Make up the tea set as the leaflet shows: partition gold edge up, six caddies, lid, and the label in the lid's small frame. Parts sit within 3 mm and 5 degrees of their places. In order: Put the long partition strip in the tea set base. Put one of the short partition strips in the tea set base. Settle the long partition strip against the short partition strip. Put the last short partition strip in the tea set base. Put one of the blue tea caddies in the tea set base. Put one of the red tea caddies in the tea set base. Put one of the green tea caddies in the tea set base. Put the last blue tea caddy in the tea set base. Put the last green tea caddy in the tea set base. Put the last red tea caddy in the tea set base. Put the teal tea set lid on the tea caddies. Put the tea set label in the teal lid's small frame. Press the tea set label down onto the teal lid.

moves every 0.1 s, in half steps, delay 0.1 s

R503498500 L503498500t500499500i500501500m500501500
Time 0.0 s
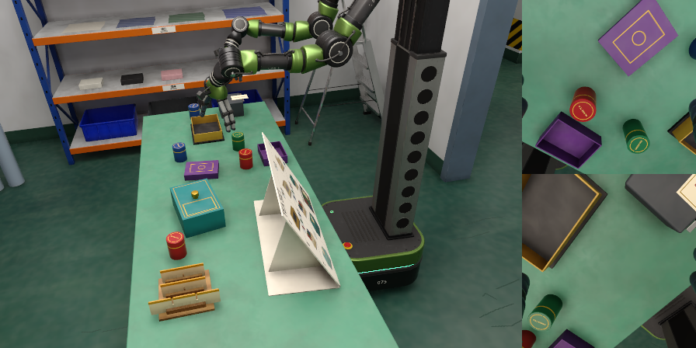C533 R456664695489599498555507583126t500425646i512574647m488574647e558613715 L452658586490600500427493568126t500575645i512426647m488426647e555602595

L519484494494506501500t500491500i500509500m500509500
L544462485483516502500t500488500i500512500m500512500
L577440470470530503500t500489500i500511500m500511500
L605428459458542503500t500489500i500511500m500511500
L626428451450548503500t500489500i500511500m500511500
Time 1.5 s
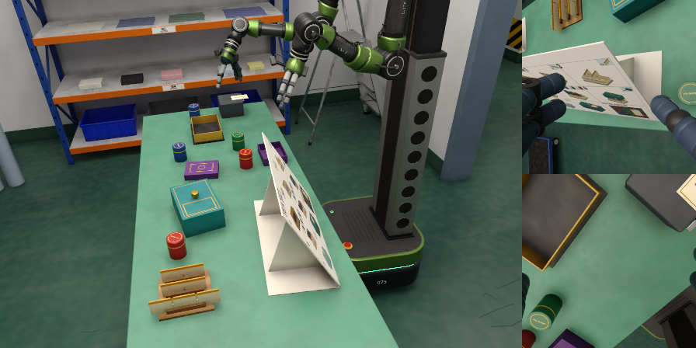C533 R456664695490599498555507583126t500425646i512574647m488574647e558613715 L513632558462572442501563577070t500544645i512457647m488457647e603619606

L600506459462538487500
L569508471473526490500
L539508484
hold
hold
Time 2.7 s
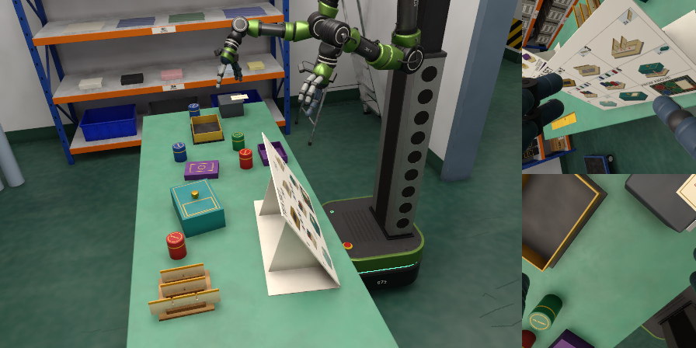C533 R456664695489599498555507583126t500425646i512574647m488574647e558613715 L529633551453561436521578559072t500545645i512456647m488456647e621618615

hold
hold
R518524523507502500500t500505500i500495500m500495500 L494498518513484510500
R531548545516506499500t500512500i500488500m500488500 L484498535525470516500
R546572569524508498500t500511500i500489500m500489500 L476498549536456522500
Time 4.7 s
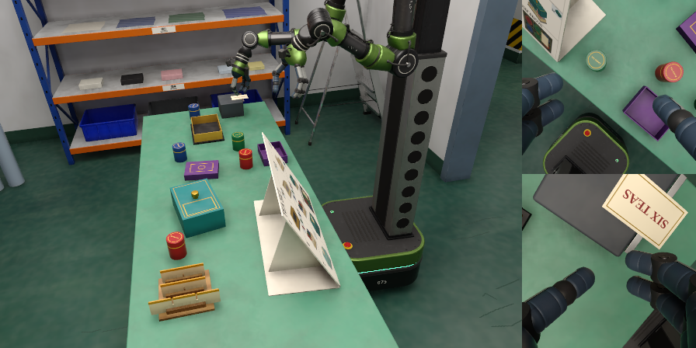C533 R466682712492598518560490579019t500483643i512519645m488519645e567616717 L514632581475593472426501568072t500545645i512456647m488456647e614619610

Rt500496503i500501502m500501502
Rt500502500i500498500m500498500
Rt500494503i500503502m500503502
Rt500496501i500502501m500502501
hold
R503498500
hold
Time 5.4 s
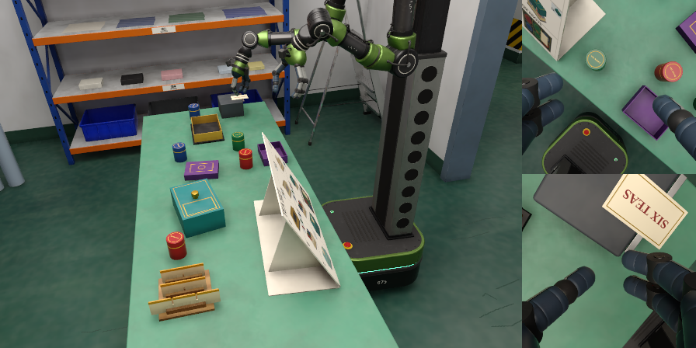C533 R466682712492598518560490579022t500480645i512519647m488519647e567616717 L514632581475593472426501568072t500545645i512456647m488456647e614619610

hold
B501501501
B505504505
L501500498 B510509510
B515514515
B520519520
B525524525
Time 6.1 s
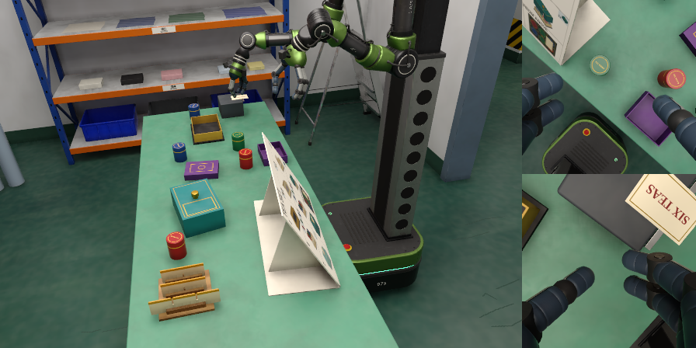C533 R462682704491598518558491581023t500480645i512519647m488519647e563616712 L514631576475592471425501566072t500545645i512456647m488456647e612619606

B529529530
B533533534
B537536538
B540540541
R503498500 B543543545
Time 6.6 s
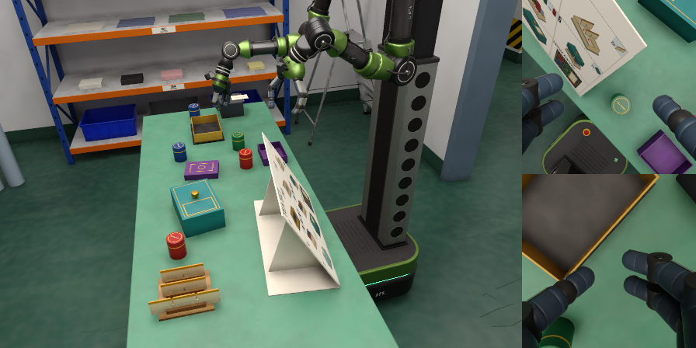C533 R447682672490598517550490586023t500480645i512519647m488519647e545616687 L511632549479593469418501558072t500545645i512456647m488456647e606619587

B546546548
B548549551
B550551552
B551552554
B552553555
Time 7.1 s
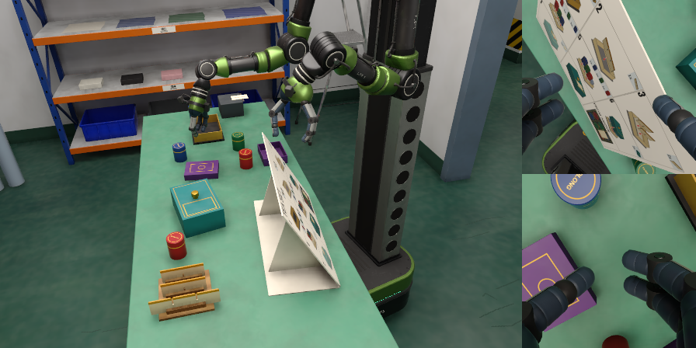C533 R428682608487598515532490594023t500480645i512519647m488519647e523616644 L514632499485593465409501541072t500545645i512456647m488456647e601619557

B552553555
B552553554
B552552554
B551551553
B549550552
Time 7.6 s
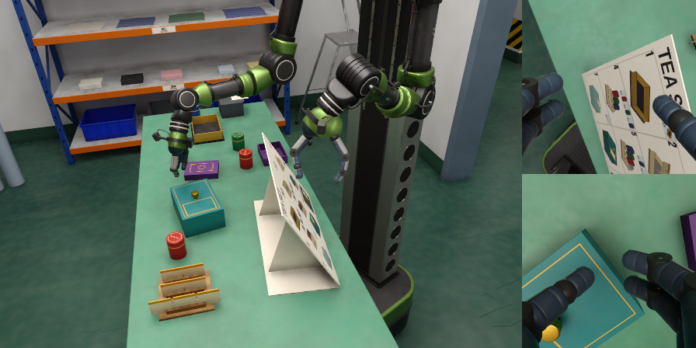C533 R422682538484598512513490599023t500480645i512519647m488519647e508616592 L528632448492593463402501522072t500545645i512456647m488456647e601619523

B547548549
B544545546
B542541543
B538538540
B535534537
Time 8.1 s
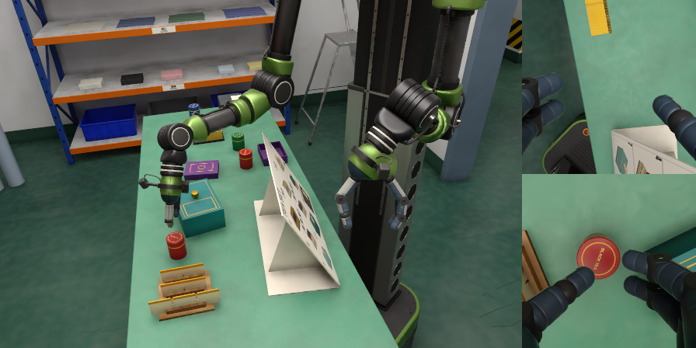C533 R429682475482598509495490599023t500480645i512519647m488519647e503616545 L549632406499593462400501504072t500545645i512456647m488456647e607619493

B531530532
B527526527
B522522522
B517517518
B512511513
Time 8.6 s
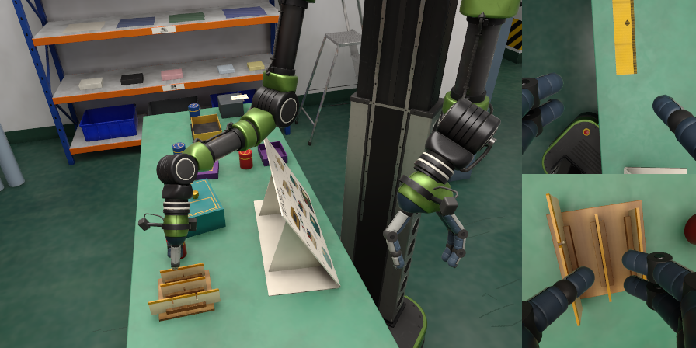C533 R439682437481598507484490598023t500480645i512519647m488519647e504616515 L566632382503593463400501493072t500545645i512456647m488456647e614619475

B507506507
hold
hold
hold
hold
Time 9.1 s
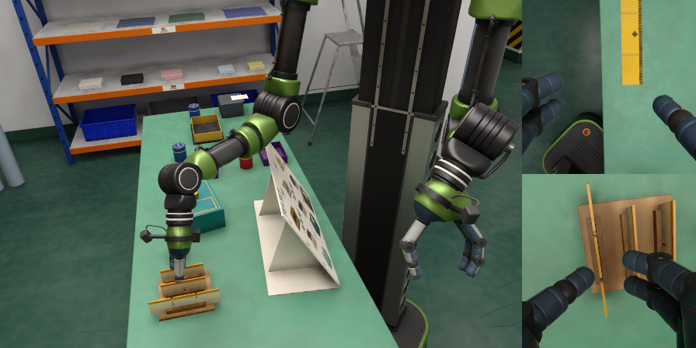C533 R441682430481598506482490598023t500480645i512519647m488519647e505616508 L570632378504593462400501491072t500545645i512456647m488456647e616619471

hold
hold
hold
hold
hold
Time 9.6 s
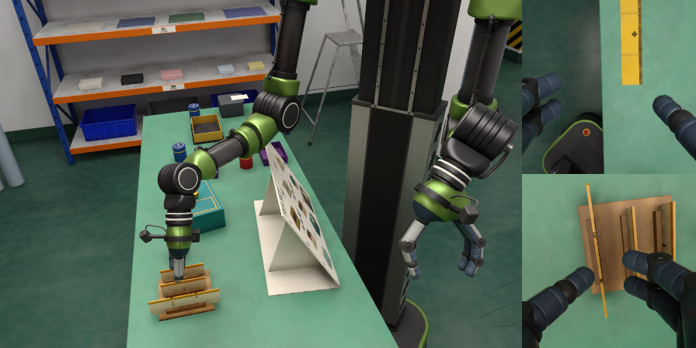C533 R441682429481598506482490598023t500480645i512519647m488519647e505616508 L570632377504593462400501491072t500545645i512456647m488456647e615619471

R506526499
R511552496
R512572494500498500500
R512574494
R510568497
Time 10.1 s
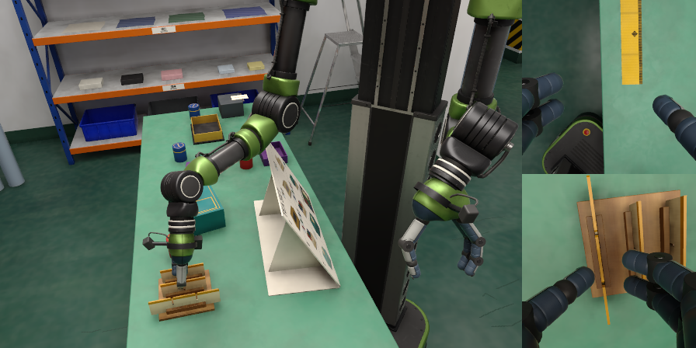C533 R442688429481598507482490598023t500480645i512519647m488519647e504616507 L570632378504593462400501491072t500545645i512456647m488456647e615619471

R508560499
R504552501
R502546501
R502532501
hold
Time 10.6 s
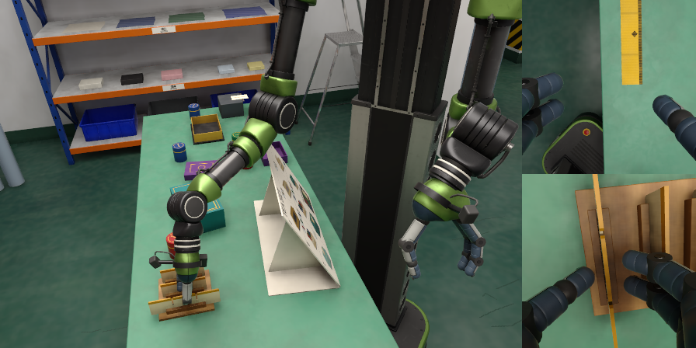C533 R443700428481598506481490598023t500480645i512519647m488519647e502615504 L570632378504593462400501491072t500545645i512456647m488456647e615619471

hold
hold
hold
Rt500504500i500495500m500495500
hold
Rt500504500i500495500m500495500
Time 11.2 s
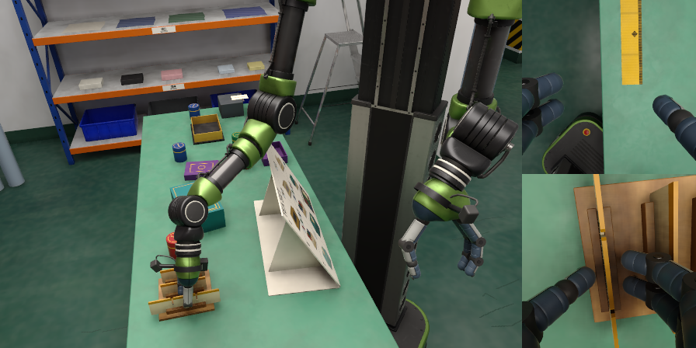C533 R443703428481598506481490598019t500481645i512517647m488517647e502614503 L570632378504593462400501491072t500545645i512456647m488456647e615619471

Rt500505500i500495500m500495500
Ri500495500m500495500
Rt500505500i500495500m500495500
Rt500505500i500495500m500495500
Rt500505500i500494500m500494500
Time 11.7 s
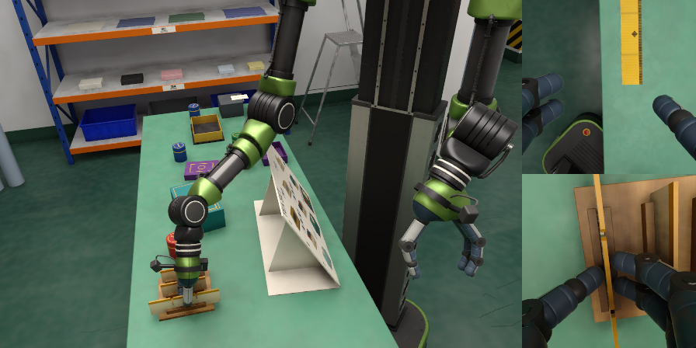C533 R443703428481598506481490598006t500487645i512510647m488510647e502614503 L570632378504593462400501491072t500545645i512456647m488456647e615619471

Rt500505500
Rt500503499i500497499m500497499
Rt500508495i500494496m500494496
Rt500513492i500490494m500490494
R500482503t500514492i500489494m500489494
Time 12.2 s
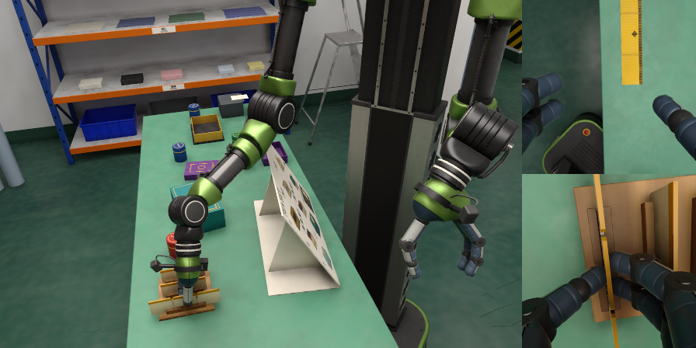C533 R443703428481598506481490598000t500491645i512507647m488507647e502614504 L570632378504593462400501491072t500545645i512456647m488456647e615619471

R500454503t500513494
R496424522494502505500
R492404554486508512500
R487404595480514517500
R479412629475520524500
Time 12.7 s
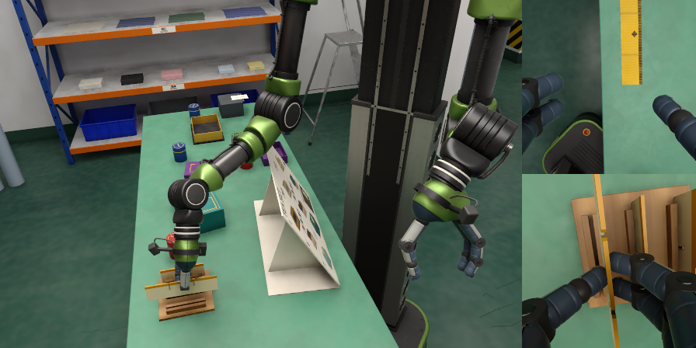C533 R442692432478597502483494598000t500492644i512506646m488506646e506617510 L570632377504593463400501491072t500545645i512456647m488456647e615619471

R474430650477526525500
R471446660482528521500
R470460665491530516500
R469470666497532510500
R468476668502534504500
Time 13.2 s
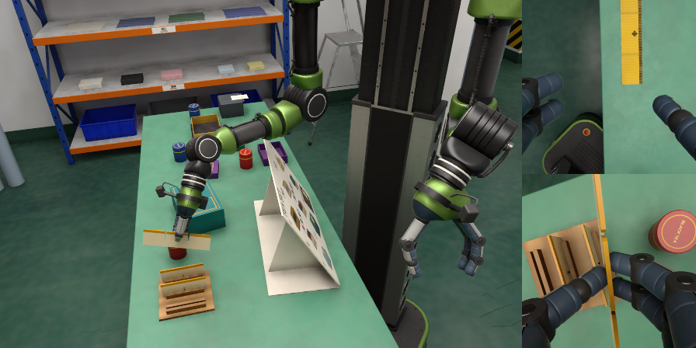C533 R437679463464593495501506600000t500492644i512506646m488506646e526619531 L570632378504593462400501491072t500545645i512456647m488456647e615619471

R468480668504534501500
R468482668507534498500
R467482669507534498500
R468482671507534498500
R468482671507536498500
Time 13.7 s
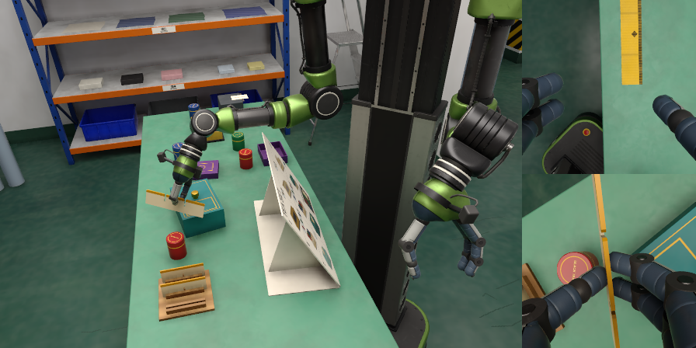C533 R430675496464593505524504597000t500492644i512506646m488506646e537618532 L570632378504593462400501491072t500545645i512456647m488456647e615619471

R471486670507536498500
R468488671507536498500
R468492671507536498500
R468498671506536499500
R470504672504538498500
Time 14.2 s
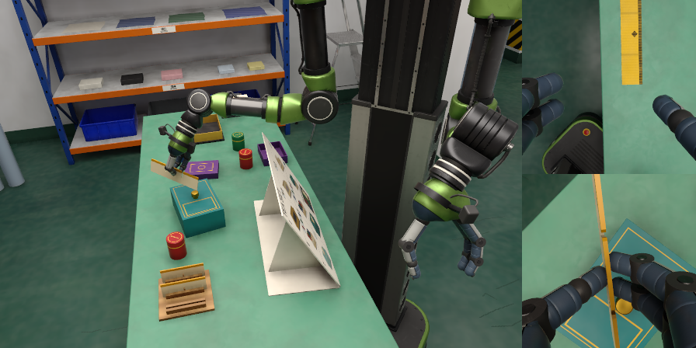C533 R424672527468594515545501589000t500492644i512506646m488506646e536618526 L570632378504593462400501491072t500545645i512456647m488456647e615619471

R470508672502538497500
R469510673502538494500
R469514673500538490500
R468516668496538485500
R470516657493536480500
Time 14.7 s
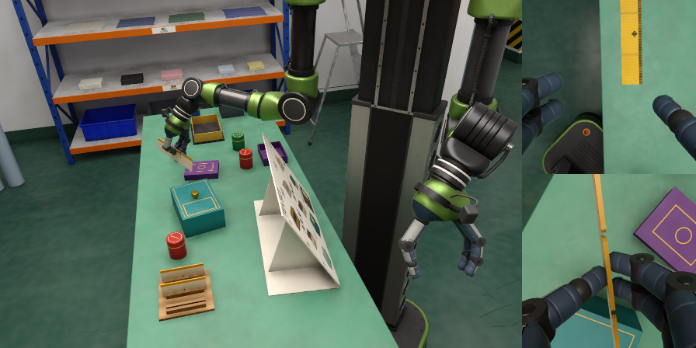C533 R417674566478595524568498573000t500492644i512506646m488506646e522620527 L570632378504593462400501491072t500545645i512456647m488456647e615619471

R473514637492532477500
R478510613492526477500
R486506579493518482500
R495500544496510489500
R500498517
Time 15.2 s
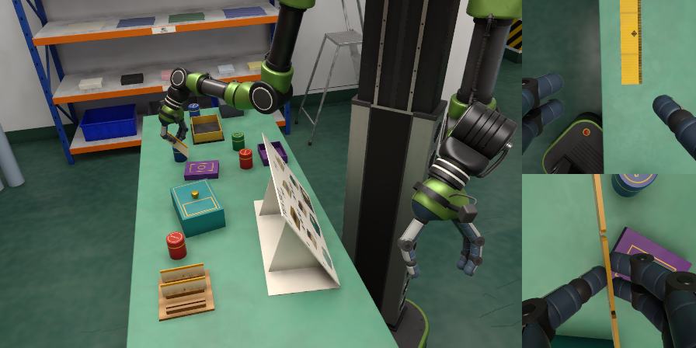C533 R413677590496598520580491559000t500492644i512506646m488506646e502617540 L569632378504593462400501491072t500545645i512456647m488456647e615619471

hold
hold
hold
B499499499
B495494494
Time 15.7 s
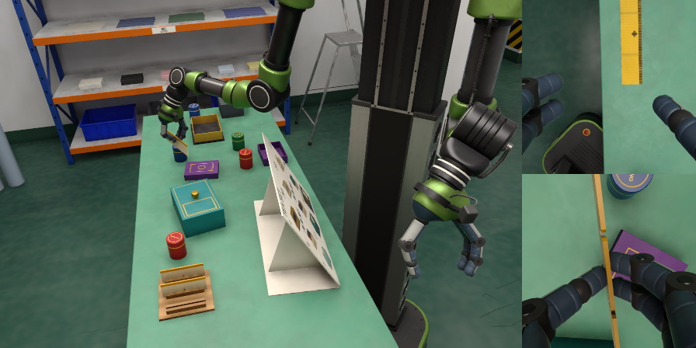C533 R413677591498598520581490558000t500492644i512506646m488506646e500616542 L570632378504593462400501491072t500545645i512456647m488456647e615619471

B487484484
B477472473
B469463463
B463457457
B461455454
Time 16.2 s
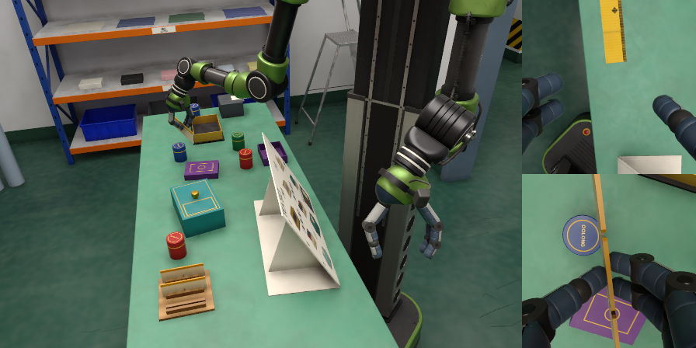C533 R416677621499598521586490551000t500492644i512506646m488506646e499616561 L554632394501593463400500500072t500545645i512456647m488456647e609619482

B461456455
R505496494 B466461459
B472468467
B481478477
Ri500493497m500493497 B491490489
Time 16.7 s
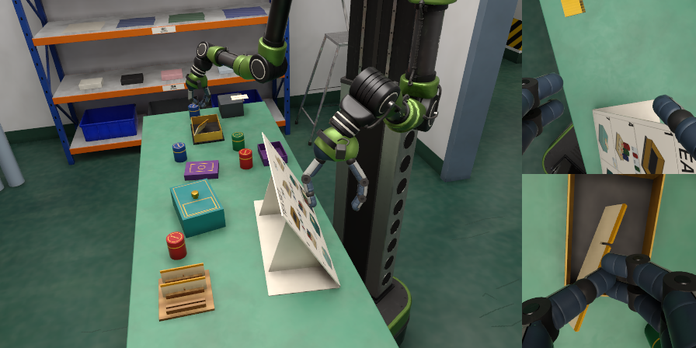C533 R428678671502598519592490538000t500497642i512503644m488503644e501616600 L531631427495592462401501514072t500545645i512456647m488456647e597619505

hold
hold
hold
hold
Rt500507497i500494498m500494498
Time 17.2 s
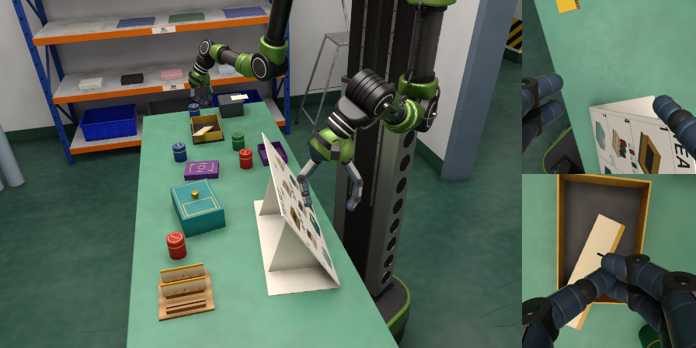C533 R429677672503598520592490537000t500497642i512503644m488503644e502616604 L529632427495593463401501515072t500545645i512456647m488456647e596619508

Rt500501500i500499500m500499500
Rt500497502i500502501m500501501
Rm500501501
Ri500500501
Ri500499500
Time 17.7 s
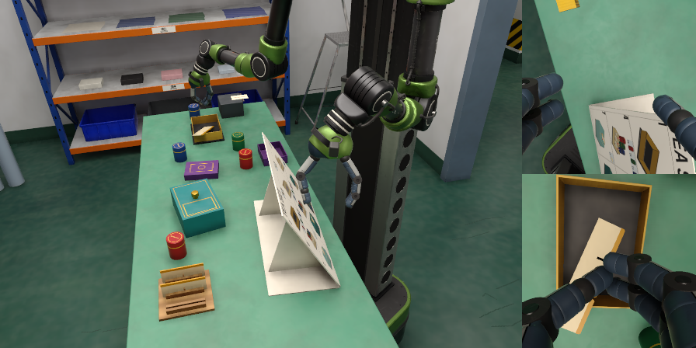C533 R429677674503598520592490537000t500494644i512505646m488504646e501616605 L529632429495593462401501515072t500545645i512456647m488456647e596619508

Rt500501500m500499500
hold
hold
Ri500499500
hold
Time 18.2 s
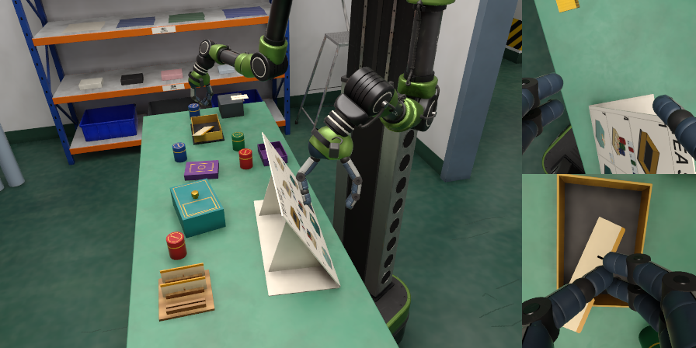C533 R429677673503598520592490537000t500494644i512504646m488504646e501616605 L529632429495593463401501515072t500545645i512456647m488456647e596619508

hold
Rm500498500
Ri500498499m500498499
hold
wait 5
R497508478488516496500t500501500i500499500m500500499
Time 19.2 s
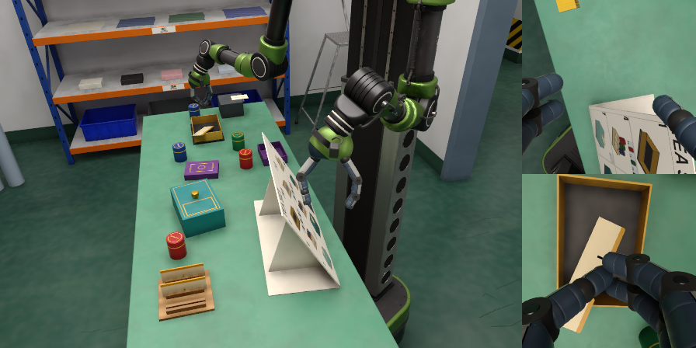C533 R429677673503598520592490537000t500494644i512504646m488503646e501616605 L529632429495593463401501515072t500545645i512456647m488456647e596619508

R491520456476532492500t500490501i500510501m500510501
R484530438466546489500t500477502i500522502m500522502
R481534431461552489500t500470501i500526501m500526501
R481534429460554493500i500524500m500524500
R482532430461552496500i500515499
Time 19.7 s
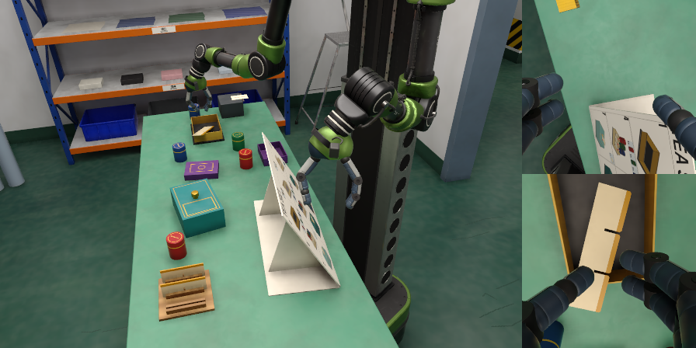C533 R427682665510599503598490518031t500474646i512522648m488522647e499615606 L529632429495593463401501515072t500545645i512456647m488456647e596619508

R486530435463548500500
R489526444467542501500
R495516464477528501500
R498508479
hold
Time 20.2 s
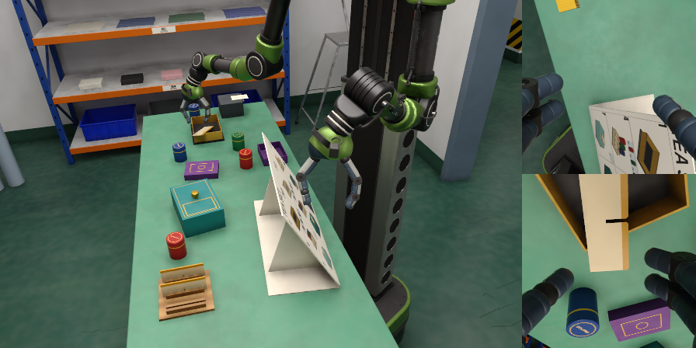C533 R423688652508596475599489489057t500463646i512536647m488536647e497615606 L529632429495593463401501515072t500545645i512456647m488456647e596619508

R502500497499502502500
R503498500
hold
R504506498
R506524495
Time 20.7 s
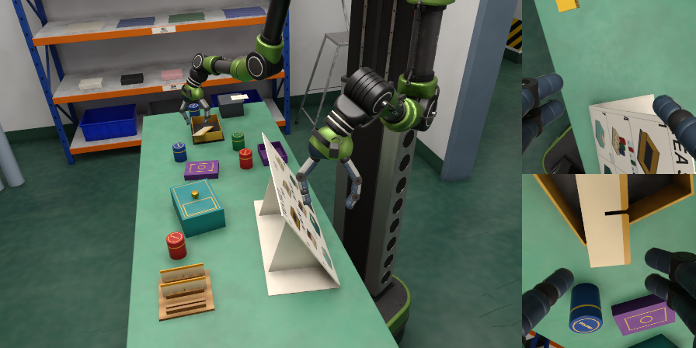C533 R423688650507596473598489486057t500463646i512536647m488536647e498615605 L529632429495593463401501515072t500545645i512456647m488456647e596619508

R507540490
R508546489
R507540490
R506532492
R505526494500500503500
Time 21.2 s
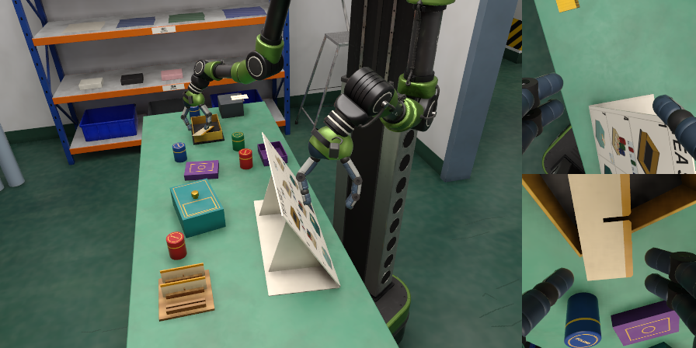C533 R424695649507596473598489486057t500463646i512536647m488537647e498615605 L529632429495593463401501515072t500545645i512456647m488456647e596619508

R503522492
R505518494
R504510495
hold
hold
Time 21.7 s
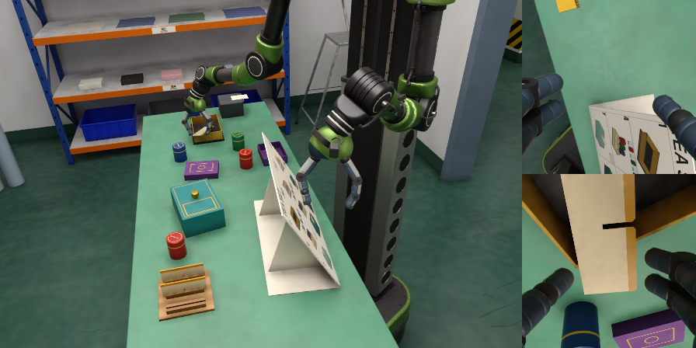C533 R424700648506596473599490486057t500463646i512536647m488537647e497615605 L529632429495593463401501515072t500545645i512456647m488456647e596619508

hold
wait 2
Rt500505500i500492500m500491500
Ri500490500m500490500
Rt500505500i500495500m500495500
Rt500505500i500495500m500496500
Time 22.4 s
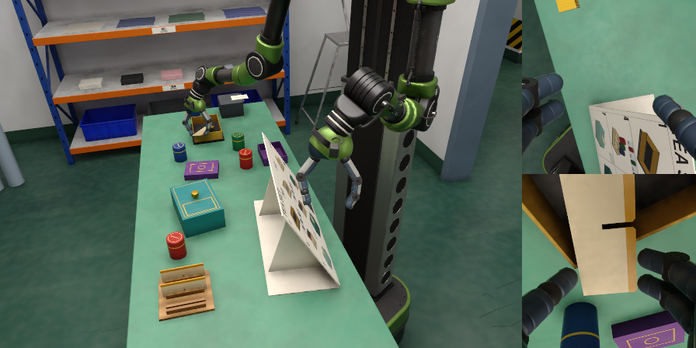C533 R424700647506596473599490486048t500466646i512531647m488531647e497615605 L529632429495593463401501515072t500545645i512456647m488456647e596619508

Rt500506500
Rt500505499i500495499m500495499
Rt500510497i500492498m500491498
Rt500513496i500489497m500488497
hold
Ri500489497
Rt500503500i500495500m500497500
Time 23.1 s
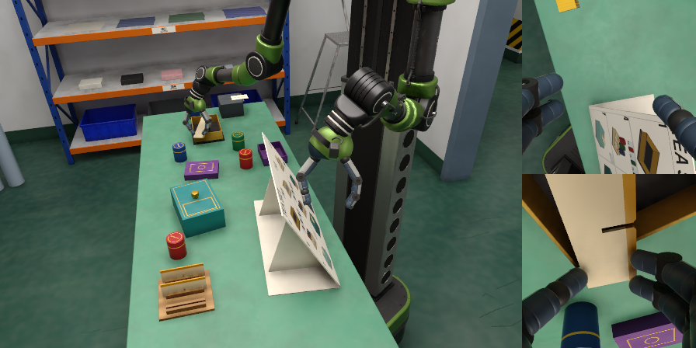C533 R424700647506596473599490486028t500477643i512523646m488520645e497615605 L529632429495593463401501515072t500545645i512456647m488456647e596619508

Rt500499501i500498500m500502501
R503494500t500496501i500500501m500505501
R503486500t500496501
R502476501t500499501i500501500m500504501
R502468501t500497501i500503500m500505501
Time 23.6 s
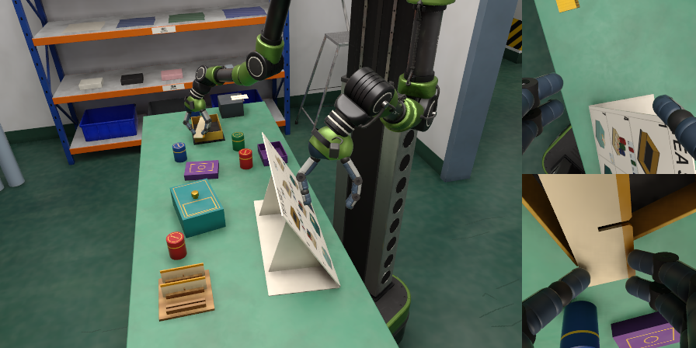C533 R424699647506596473599490486030t500476644i512523646m488521645e498615605 L529632429495593463401501515072t500545645i512456647m488456647e596619508

R502460501t500498501
R503450500
R503444500
R503442500
R503452500
